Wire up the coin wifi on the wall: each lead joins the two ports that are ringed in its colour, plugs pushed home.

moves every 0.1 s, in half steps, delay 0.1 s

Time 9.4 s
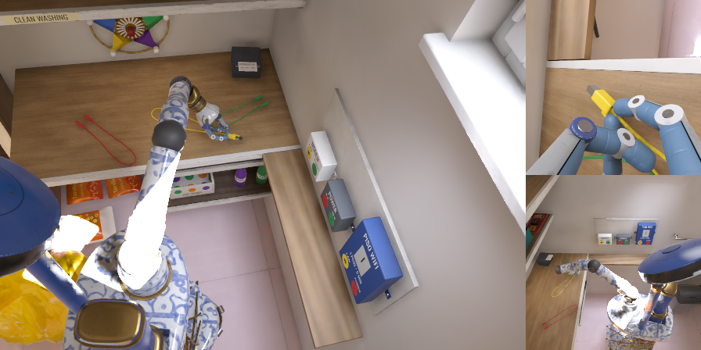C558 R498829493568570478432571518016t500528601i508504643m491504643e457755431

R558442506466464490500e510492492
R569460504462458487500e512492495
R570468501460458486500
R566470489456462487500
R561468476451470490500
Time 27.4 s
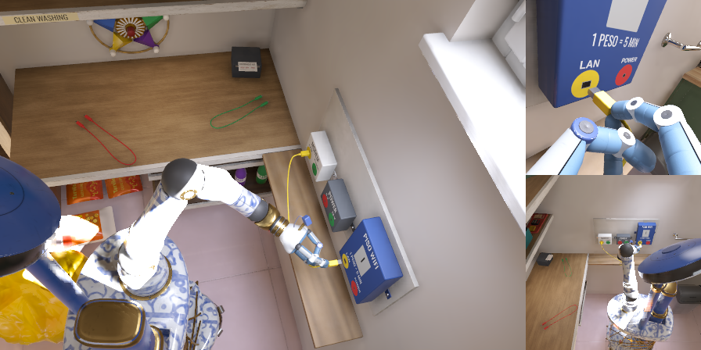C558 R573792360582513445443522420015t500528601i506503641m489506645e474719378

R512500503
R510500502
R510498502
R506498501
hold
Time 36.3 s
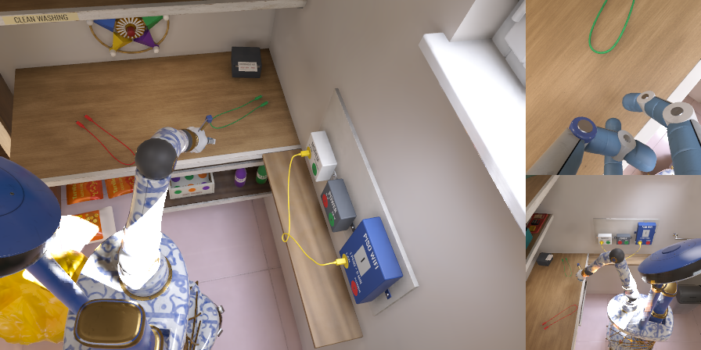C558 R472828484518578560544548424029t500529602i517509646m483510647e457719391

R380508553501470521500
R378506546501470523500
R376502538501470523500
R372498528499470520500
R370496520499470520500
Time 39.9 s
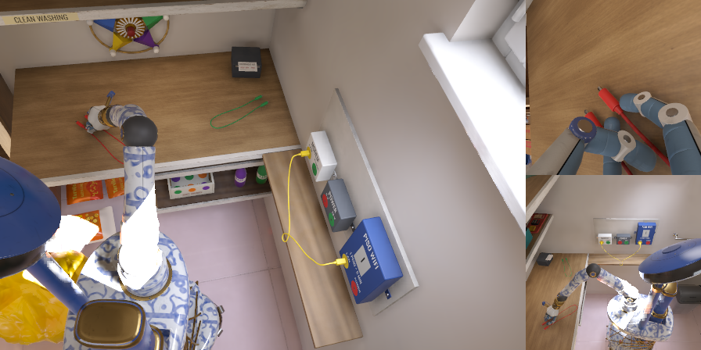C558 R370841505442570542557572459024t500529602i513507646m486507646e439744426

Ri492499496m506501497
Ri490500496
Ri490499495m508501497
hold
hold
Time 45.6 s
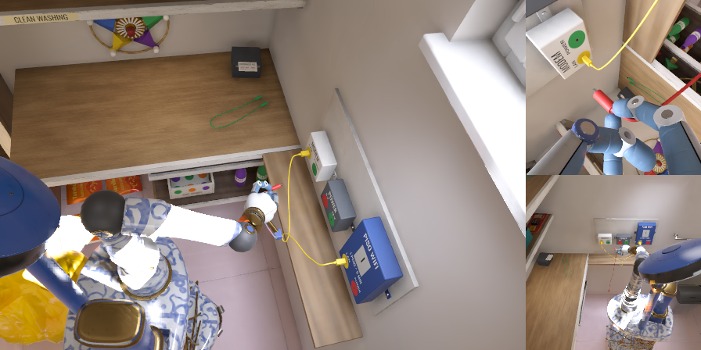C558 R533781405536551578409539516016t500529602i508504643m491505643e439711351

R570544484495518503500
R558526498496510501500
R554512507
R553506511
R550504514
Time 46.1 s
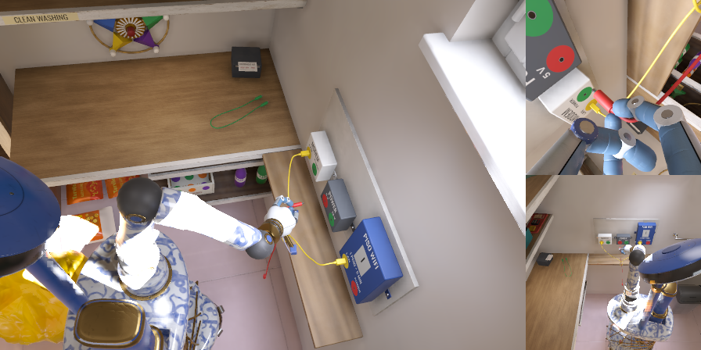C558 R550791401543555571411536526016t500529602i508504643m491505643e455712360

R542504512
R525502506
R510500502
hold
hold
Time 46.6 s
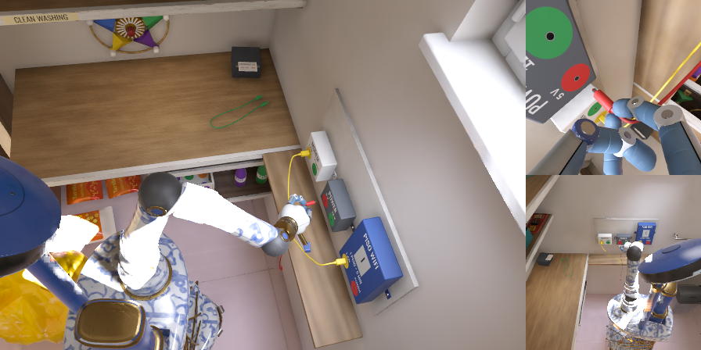C558 R559792403544555571411536527016t500529602i508504643m491505643e463714365

hold
hold
hold
hold
hold
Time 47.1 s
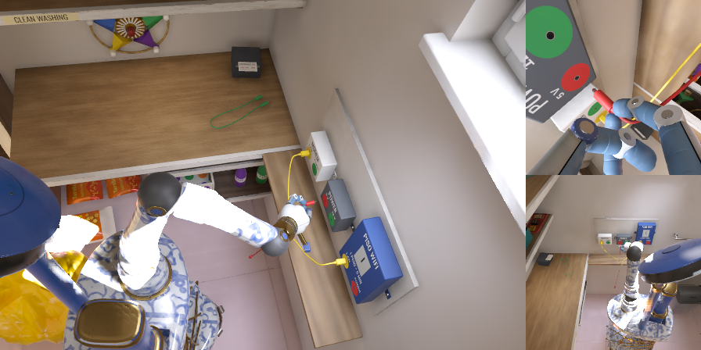C558 R559792403544555571411537527016t500529602i508504643m491505643e463714365

hold
hold
hold
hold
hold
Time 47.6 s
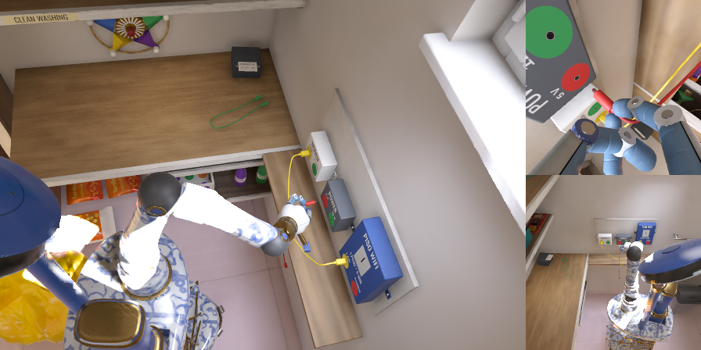C558 R559792403544555571411537527016t500529602i508504643m491505643e463714365

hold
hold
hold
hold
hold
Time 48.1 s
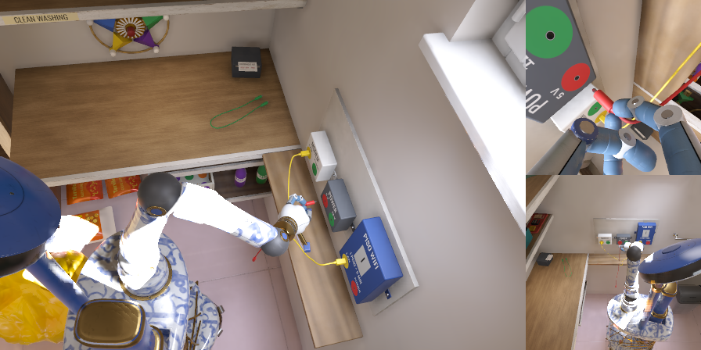C558 R559792403544555571411537527016t500529602i508504643m491505643e463714365

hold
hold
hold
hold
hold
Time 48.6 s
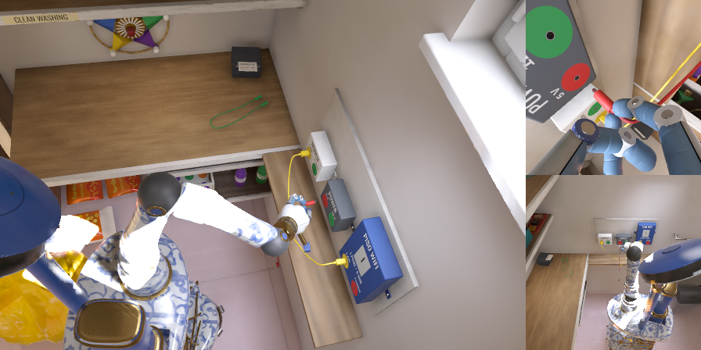C558 R559792403544555571411537527016t500529602i508504643m491505643e463714365

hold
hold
R502498500500506498500
R503498503501510496500
R503498503501512494500
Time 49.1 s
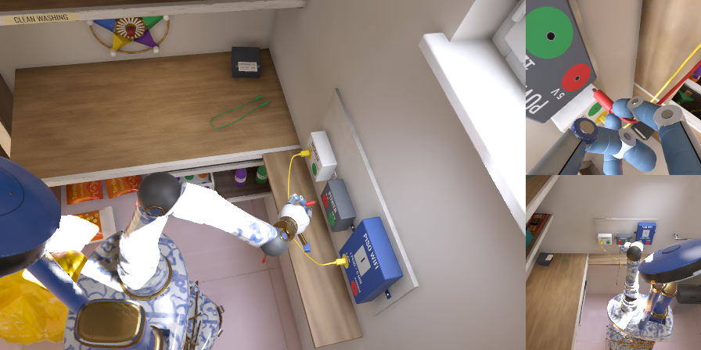C558 R559792403545555571411537528016t500529602i508504643m491505643e463714365

R503500503501512494500
R503500503501512494500
R503500503501512494500
R505500503501510496500
R509500504500506498500
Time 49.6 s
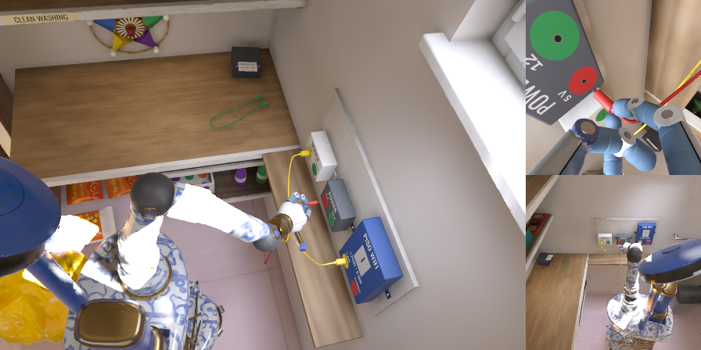C558 R561792404555551566417541538016t500529602i508504643m491505643e459713364

R512500503
R512498503
R514498503
R514498503
R512500503
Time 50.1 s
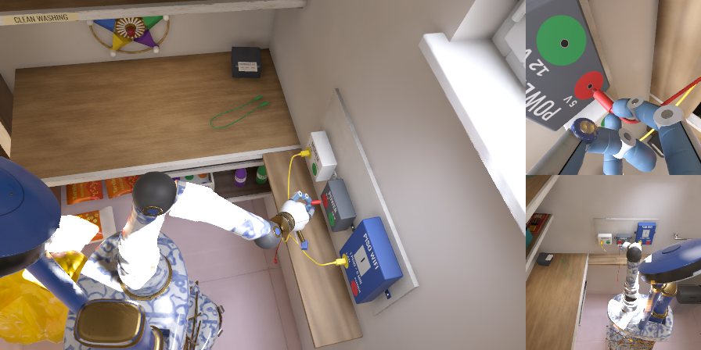C558 R564792405557550565418542540016t500529602i508504643m491505643e461713365

R510500502
hold
hold
hold
hold
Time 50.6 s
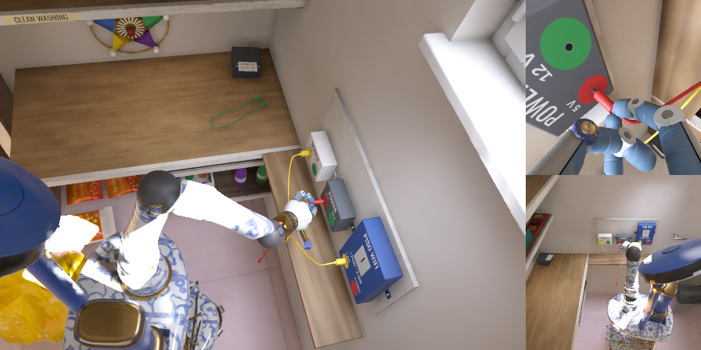C558 R565792405557551565418542540016t500529602i508504643m491506643e462714366

hold
hold
hold
hold
hold
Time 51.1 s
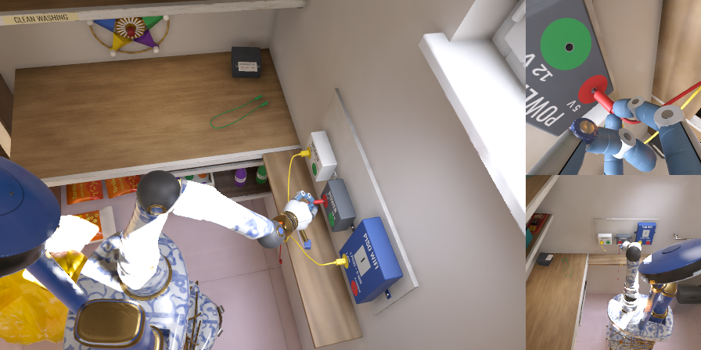C558 R565792405557550565418542540016t500529602i508504643m491506643e462714366

hold
R506500501i489497494m510498495
R510498500i487496492m512497493
R510498500i486496491m514496492
R512500503
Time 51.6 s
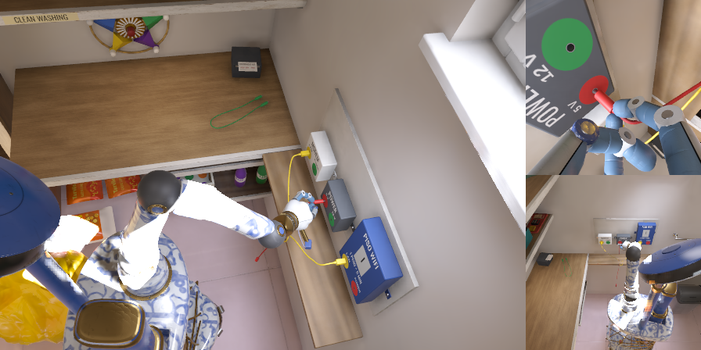C558 R566792405557550565418542540016t500529602i507504643m492506643e463714366

R514500503
R514500503
R516500502
R517500504
R517500504
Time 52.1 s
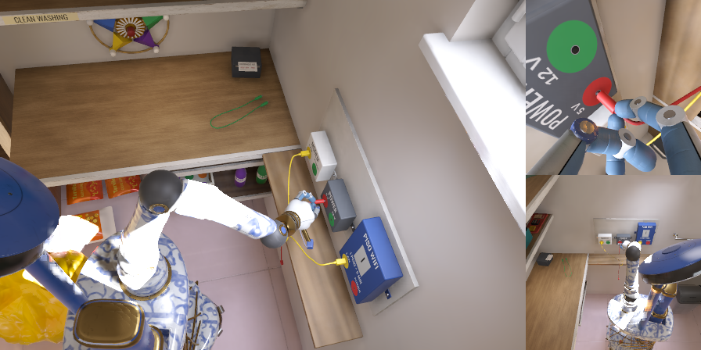C558 R567792406557551565418541539018t500529602i508507643m493508643e464714367

R517498504
R518500502
hold
hold
hold
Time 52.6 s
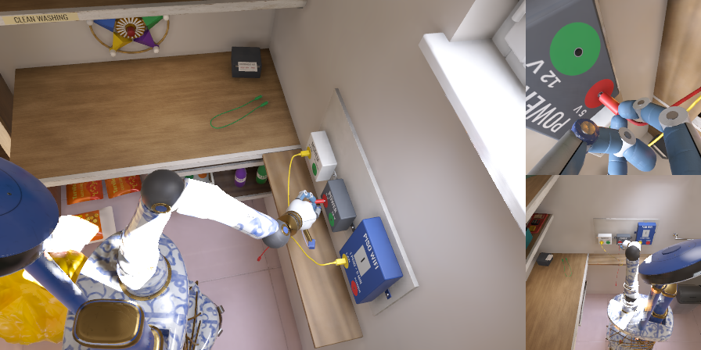C558 R568792406556551565418541539021t500529602i509510644m493511643e465715367

hold
Ri492491497m508488496
Ri482484486m518481485
R514500503
hold
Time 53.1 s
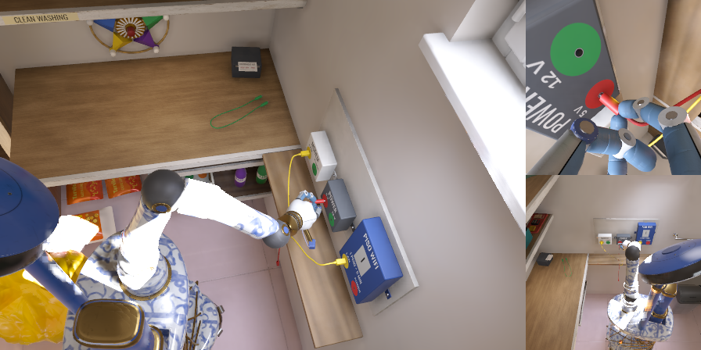C558 R568792406556551565418541539021t500529602i509509644m493511644e465715367

Rm517484485
Ri481492487m518489486
Ri481491487m517488486
hold
hold
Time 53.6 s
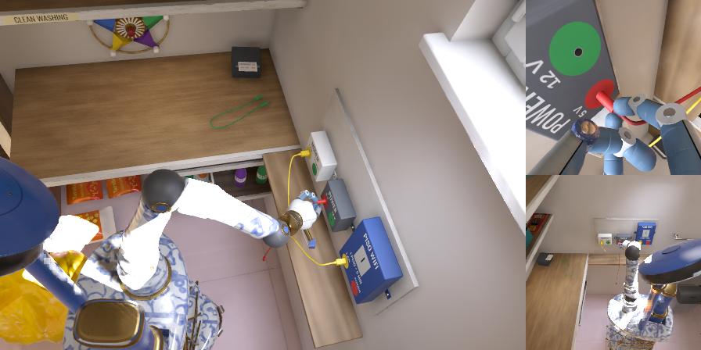C558 R568792406556551565418541539016t500529602i510503643m493505643e465715367

hold
hold
R506500499
R500502500
R494502499
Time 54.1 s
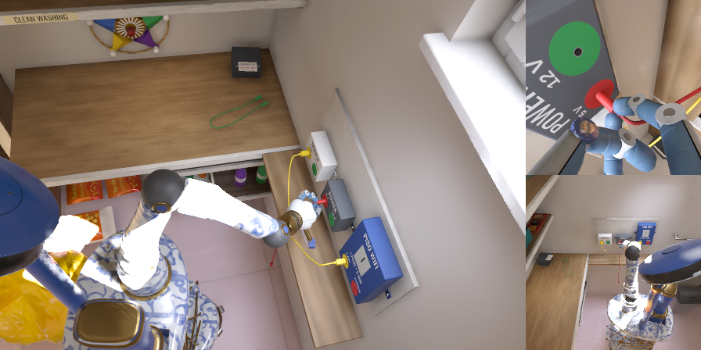C558 R568792406557551565418541539016t500529602i510503643m493504642e465714367

R491500496
R493498496
Ri483495489
R499500498i483494488m517492487
Ri483493488m515491488
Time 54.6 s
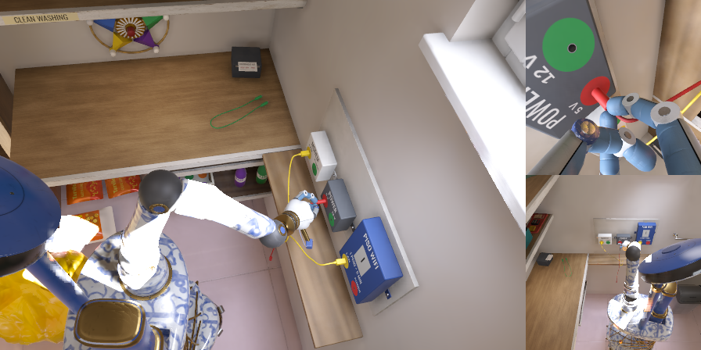C558 R566792406557550565418542540014t500529602i508497641m493498640e463714366

Ri483492487m515490487
hold
Ri499499500m502498499
Ri516510504m484510504
Ri514510502m486510502
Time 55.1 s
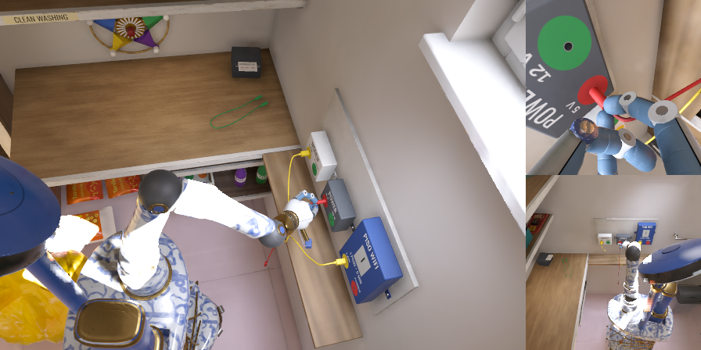C558 R566792406557551565418542539016t500529602i508493640m493495640e463714366

Ri514512503m485512503
Ri505509503m495508503
Ri498506503m501505504
Ri495503502m504502503
Ri495501501m505501501
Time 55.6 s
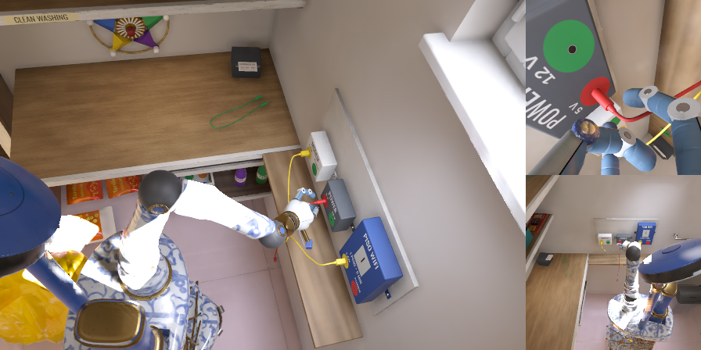C558 R566792406557550565418542540035t500529602i522508645m478509645e463714366

hold
Rm502500500
hold
hold
hold
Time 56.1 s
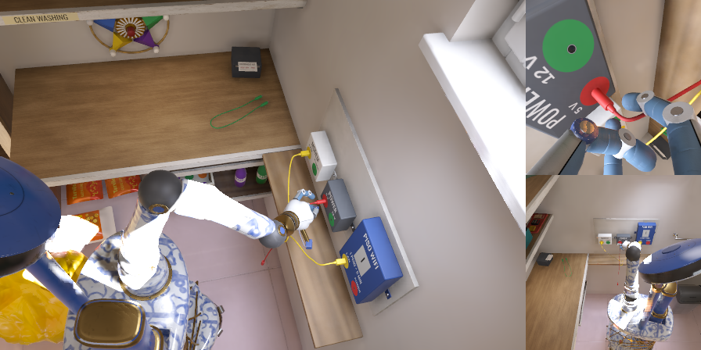C558 R566792406557550565418542540029t500529602i517509646m483509646e463714366

hold
hold
hold
hold
hold
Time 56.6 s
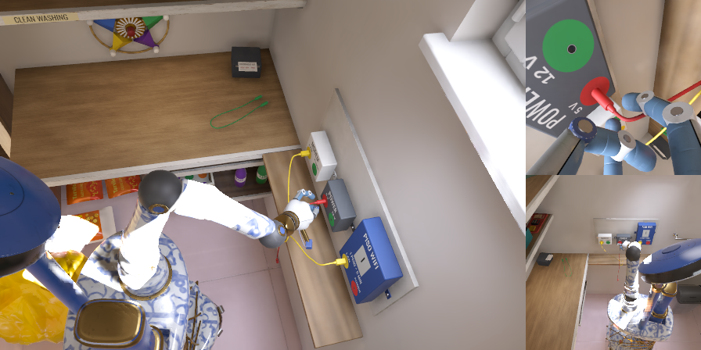C558 R566792406557550565418542540029t500529602i517509646m483509646e463714366

hold
hold
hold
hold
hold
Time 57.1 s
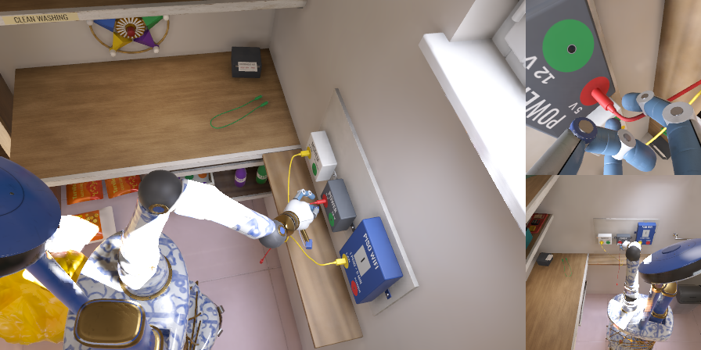C558 R566792406557550565418542540029t500529602i517509646m483509646e463714366

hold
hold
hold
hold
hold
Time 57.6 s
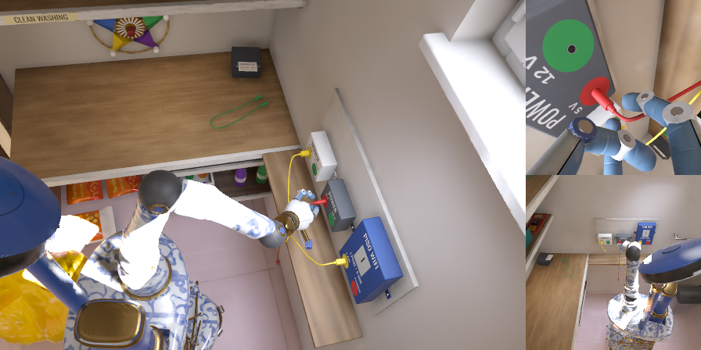C558 R566792406557550565418542540029t500529602i517509646m483509646e463714366

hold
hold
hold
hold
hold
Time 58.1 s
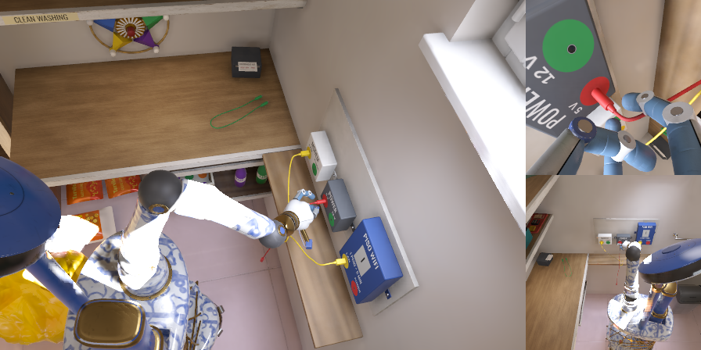C558 R566792406557550565418542540029t500529602i517509646m483509646e463714366

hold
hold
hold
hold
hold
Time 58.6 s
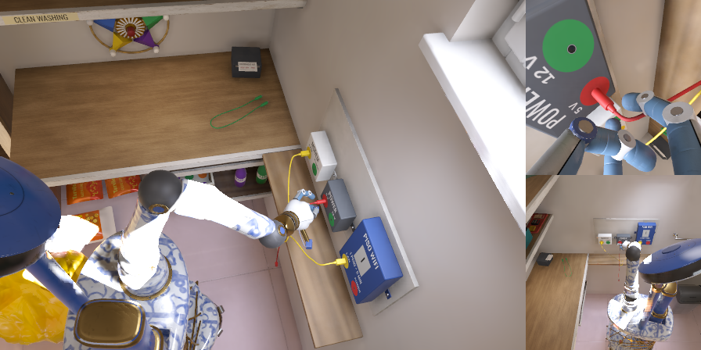C558 R566792406557550565418542540029t500529602i517509646m483509646e463714366

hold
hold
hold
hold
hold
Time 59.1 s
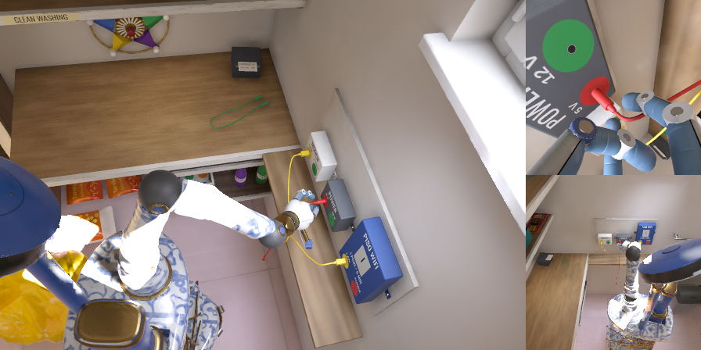C558 R566792406557550565418542540029t500529602i517509646m483509646e463714366

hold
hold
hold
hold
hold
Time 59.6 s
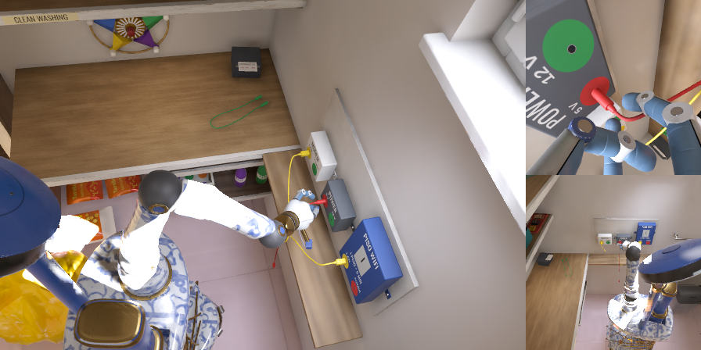C558 R566792406557550565418542540029t500529602i517509646m483509646e463714366

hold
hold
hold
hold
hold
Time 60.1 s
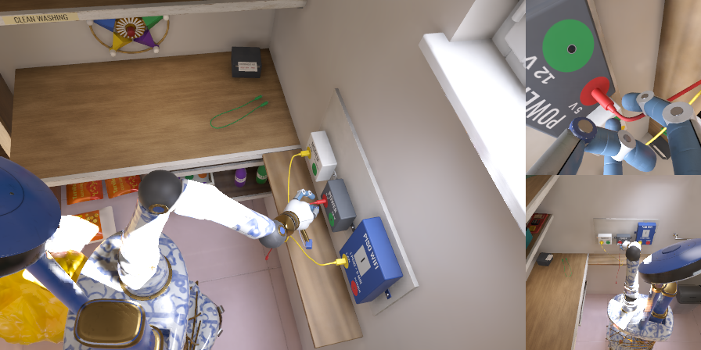C558 R566792406557550565418542540029t500529602i517509646m483509646e463714366

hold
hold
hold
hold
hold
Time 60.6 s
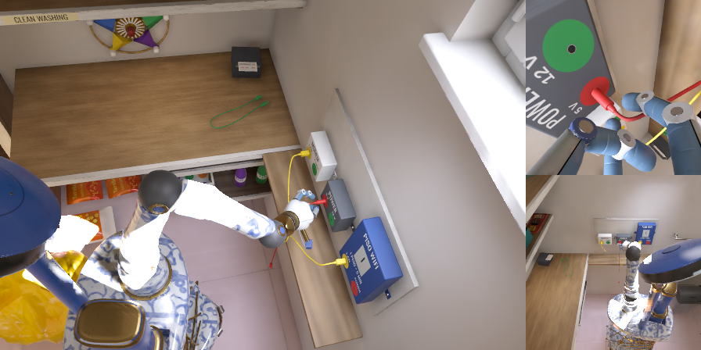C558 R566792406557550565418542540029t500529602i517509646m483509646e463714366

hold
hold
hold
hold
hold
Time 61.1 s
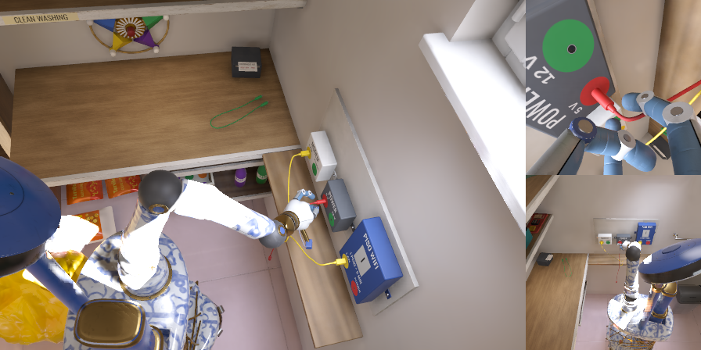C558 R566792406557550565418542540029t500529602i517509646m483509646e463714366

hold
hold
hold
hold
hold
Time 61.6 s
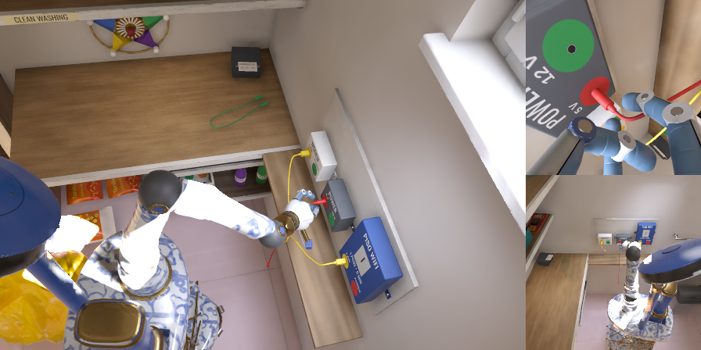C558 R566792406557550565418542540029t500529602i517509646m483509646e463714366

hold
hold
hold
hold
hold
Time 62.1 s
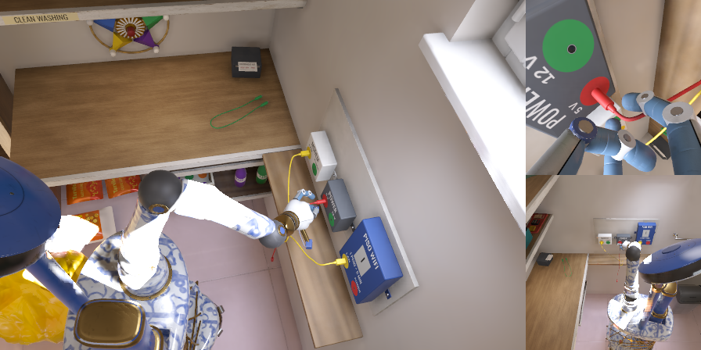C558 R566792406557550565418542540029t500529602i517509646m483509646e463714366

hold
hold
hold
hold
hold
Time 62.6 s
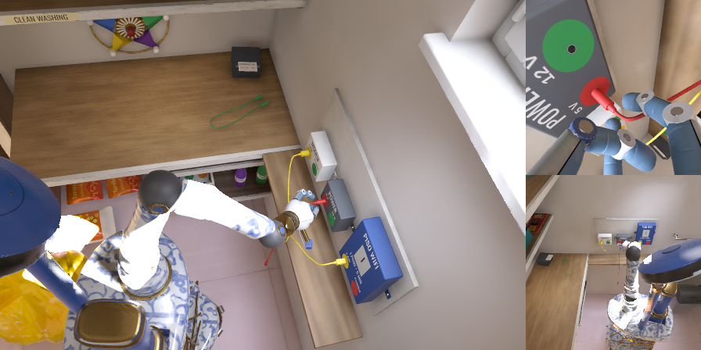C558 R566792406557550565418542540029t500529602i517509646m483509646e463714366

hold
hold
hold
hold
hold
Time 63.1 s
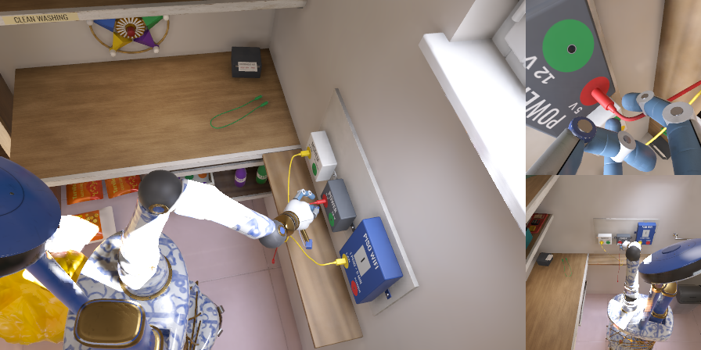C558 R566792406557550565418542540029t500529602i517509646m483509646e463714366

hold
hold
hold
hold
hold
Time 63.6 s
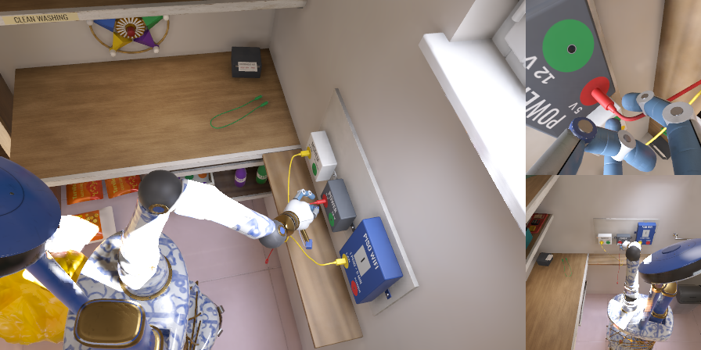C558 R566792406557550565418542540029t500529602i517509646m483509646e463714366

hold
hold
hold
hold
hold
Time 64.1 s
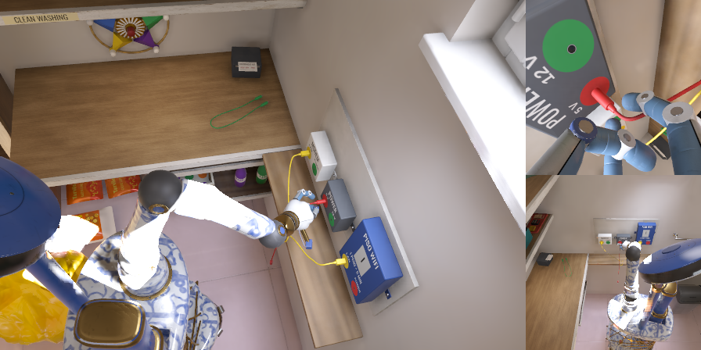C558 R566792406557550565418542540029t500529602i517509646m483509646e463714366

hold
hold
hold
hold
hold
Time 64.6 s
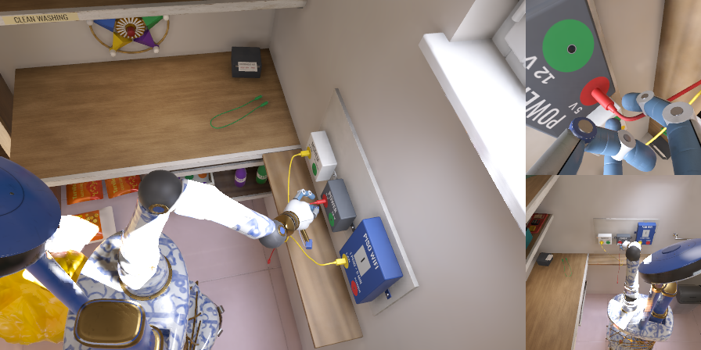C558 R566792406557550565418542540029t500529602i517509646m483509646e463714366

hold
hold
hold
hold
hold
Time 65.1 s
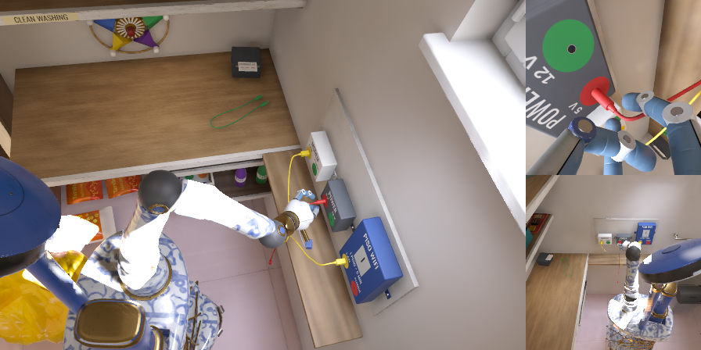C558 R566792406557550565418542540029t500529602i517509646m483509646e463714366

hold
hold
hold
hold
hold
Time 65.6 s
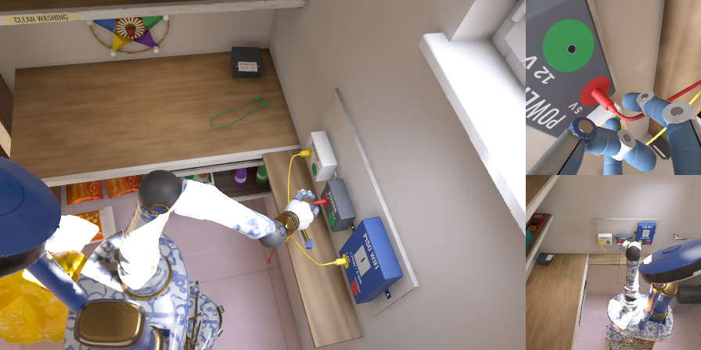C558 R566792406557550565418542540029t500529602i517509646m483509646e463714366

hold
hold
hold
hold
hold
